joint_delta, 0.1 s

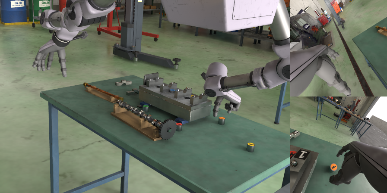R joints -27 26 95 -13 -79 130, 221 -539 54, 16 -6 -98, -38 -92 0, 43, tips 15 7 125, 24 86 126, 5 43 74, -11 40 66, -27 38 59. L joints 59 -18 21 157 46 -156, 706 -47 209, 0 0 -100, -100 0 0, 96, tips 15 12 123, 26 -105 124, 5 -106 125, -16 -106 122, -40 -102 103. Torso joints 620. Base. Camera -437 791 609, 60 -73 -33, -76 -65 6

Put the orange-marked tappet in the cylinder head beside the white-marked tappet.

R514486464486524499497t500503500i500496500m500500500r500501500l500500500 L500500501500500500500 B500500500
